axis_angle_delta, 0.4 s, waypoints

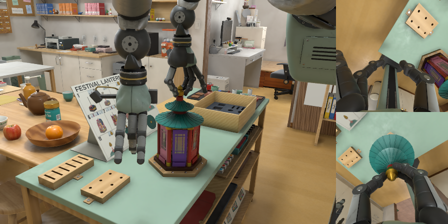R 442 -7 1073, -1 -1 -100, -52 -85 1, 20, tips 0 -19 144, 23 10 145, 0 18 146, -23 83 143. L 419 300 1022, 0 1 -100, 47 -88 -1, 33, tips 0 26 144, 23 -103 129, 0 -24 147, -23 -103 129. Base. Camera 78 792 1310, 43 -84 -33, -89 -46 1

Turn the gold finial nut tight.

right position: 0.5 0.3 -0.2; rotation: 0.00 0.00 -1.00 51.8; gripper: 0.5; thumb: 0.0 1.3 -0.5; index: 0.0 -0.9 -0.4; middle: 0.0 -1.2 -0.4; ring: 0.0 -0.4 0.2
left position: 0.0 0.0 0.0; rotation: 0.96 0.26 0.03 0.1; gripper: 3.3; thumb: 0.0 0.0 0.0; index: 0.0 0.0 0.0; middle: 0.0 -0.1 -0.1; ring: 0.0 0.1 0.0
base: 0.0 0.0 0.0
